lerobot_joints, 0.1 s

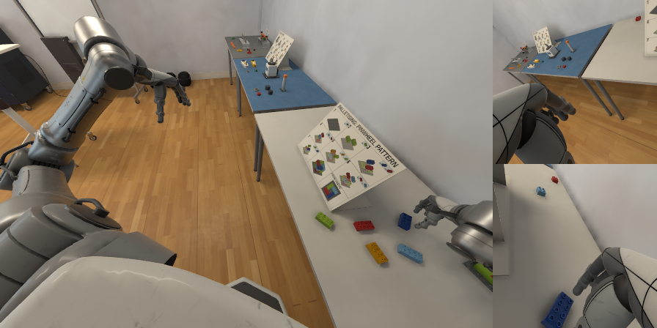R joints 32 76 -59 112 32 -51 73, 611 -430 86, 0 0 -100, 99 -16 0, 31, tips 13 18 134, 16 83 135, 7 47 80, -11 43 71. L joints 13 70 20 133 71 -99 38, 495 458 366, 0 0 -100, -100 0 0, 104, tips 9 10 133, 25 -112 135, 7 -113 135, -11 -113 131. Torso joints 729. Base. Camera 126 32 666, 61 27 -75, 40 -91 0
{"right_j1.pos": 32.3, "right_j2.pos": 76.2, "right_j3.pos": -58.7, "right_j4.pos": 111.6, "right_j5.pos": 31.7, "right_j6.pos": -51.0, "right_j7.pos": 73.1, "right_grip.pos": 30, "right_thumb_x.pos": 13.2, "right_thumb_y.pos": 17.9, "right_thumb_z.pos": 134.0, "right_index_x.pos": 16.0, "right_index_y.pos": 83.2, "right_index_z.pos": 135.4, "right_middle_x.pos": 6.6, "right_middle_y.pos": 47.0, "right_middle_z.pos": 79.8, "right_ring_x.pos": -10.9, "right_ring_y.pos": 43.3, "right_ring_z.pos": 71.1, "left_j1.pos": 12.9, "left_j2.pos": 69.9, "left_j3.pos": 19.5, "left_j4.pos": 133.3, "left_j5.pos": 70.7, "left_j6.pos": -98.9, "left_j7.pos": 37.5, "left_grip.pos": 100, "left_thumb_x.pos": 8.8, "left_thumb_y.pos": 9.9, "left_thumb_z.pos": 133.1, "left_index_x.pos": 24.9, "left_index_y.pos": -112.5, "left_index_z.pos": 134.8, "left_middle_x.pos": 6.5, "left_middle_y.pos": -112.6, "left_middle_z.pos": 135.3, "left_ring_x.pos": -11.3, "left_ring_y.pos": -113.1, "left_ring_z.pos": 131.3, "t1.pos": 729.4, "forward.pos": 0.0, "left.pos": 0.0, "turn_left.pos": 0.0}

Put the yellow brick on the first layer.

{"right_j1.pos": 31.0, "right_j2.pos": 72.7, "right_j3.pos": -57.9, "right_j4.pos": 117.4, "right_j5.pos": 25.8, "right_j6.pos": -64.7, "right_j7.pos": 85.9, "right_grip.pos": 30, "right_thumb_x.pos": 12.6, "right_thumb_y.pos": 17.3, "right_thumb_z.pos": 133.6, "right_index_x.pos": 15.9, "right_index_y.pos": 83.0, "right_index_z.pos": 135.4, "right_middle_x.pos": 6.3, "right_middle_y.pos": 47.1, "right_middle_z.pos": 79.1, "right_ring_x.pos": -10.8, "right_ring_y.pos": 43.0, "right_ring_z.pos": 70.4, "left_j1.pos": 12.9, "left_j2.pos": 70.0, "left_j3.pos": 19.7, "left_j4.pos": 133.4, "left_j5.pos": 70.9, "left_j6.pos": -99.0, "left_j7.pos": 37.6, "left_grip.pos": 100, "left_thumb_x.pos": 8.8, "left_thumb_y.pos": 9.9, "left_thumb_z.pos": 133.1, "left_index_x.pos": 24.9, "left_index_y.pos": -112.5, "left_index_z.pos": 134.8, "left_middle_x.pos": 6.5, "left_middle_y.pos": -112.6, "left_middle_z.pos": 135.3, "left_ring_x.pos": -11.3, "left_ring_y.pos": -113.1, "left_ring_z.pos": 131.3, "t1.pos": 728.2, "forward.pos": 0.0, "left.pos": 0.0, "turn_left.pos": 0.0}
